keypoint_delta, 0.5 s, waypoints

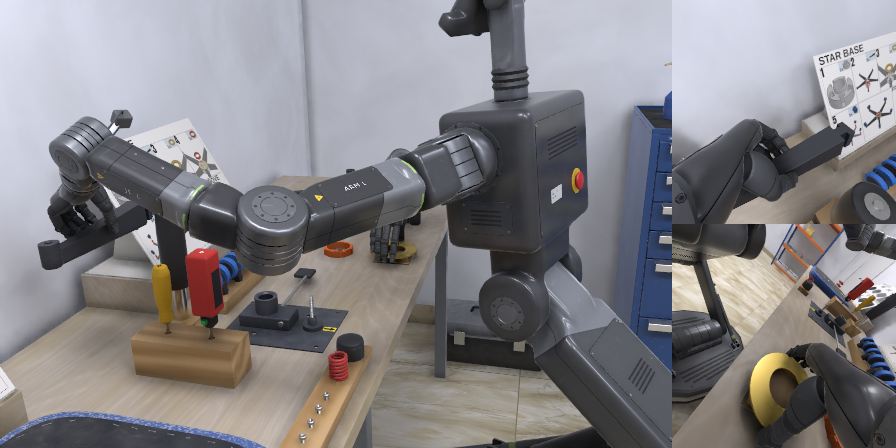R 121 574 1473, -2 100 -6, -30 -6 -95, 96, tips 17 -14 121, 22 113 121, 4 111 123, -13 108 121, -28 102 104. L -420 338 1046, 20 88 43, 90 1 -44, 26, tips 16 -26 124, 20 -68 126, 4 -67 125, -13 -65 121, -28 -64 109. Base. Camera 591, -1 32 95, 100 4 0

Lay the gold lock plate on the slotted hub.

R506459508502499502500501502t498512502i500491503m500491502r501496501l500500500 L524476532487500504513501491t503468487i500516496m501508497r500505498l500499500 B500500500
